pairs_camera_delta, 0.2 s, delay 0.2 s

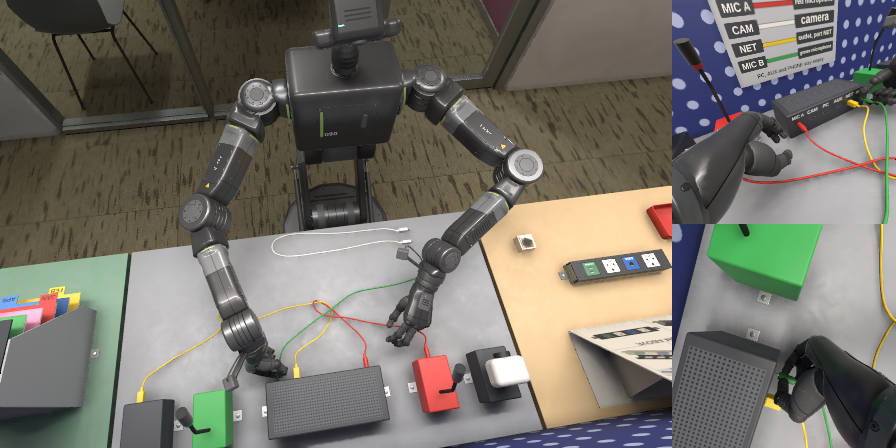R -135 378 924, 70 55 45, -69 35 64, 0, tips 17 35 106, 19 56 108, 6 45 62, -10 43 56, -22 42 50. L 140 259 946, -51 57 64, 1 -74 67, 23, tips 17 -47 122, 21 -85 126, 3 -85 125, -9 -33 67, -19 -34 60. Base. Camera 1851, 2 -44 -90

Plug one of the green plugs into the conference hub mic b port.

R: position x=-1 y=+3 z=-1 grip=+1 thumb thumb_x=+2 thumb_y=+10 thumb_z=-5 index index_x=+2 index_y=-10 index_z=-6 middle middle_x=+0 middle_y=+0 middle_z=+0 ring ring_x=+0 ring_y=+0 ring_z=+0 little little_x=+0 little_y=+0 little_z=+0 | L: position x=+0 y=+0 z=+0 grip=-1 thumb thumb_x=+0 thumb_y=+0 thumb_z=+0 index index_x=+0 index_y=+0 index_z=+1 middle middle_x=+0 middle_y=-1 middle_z=+0 ring ring_x=+0 ring_y=+1 ring_z=+0 little little_x=+0 little_y=+0 little_z=+0 | base forward=+0 left=+0 turn_left=+0.0
